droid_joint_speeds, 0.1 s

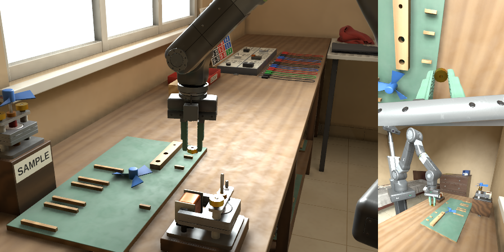R joints -20 48 87 0 44 77, 559 113 81, 1 0 -100, -84 -54 0, 24. Torso joints 491. Base. Camera -18 809 466, 60 -72 -35, -76 -65 0

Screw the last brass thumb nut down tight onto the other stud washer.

[-0.32, -0.31, 0.31, 0.10, 0.02, -0.89, 1.00, 0.000, 0.000, 0.000, 0.00]
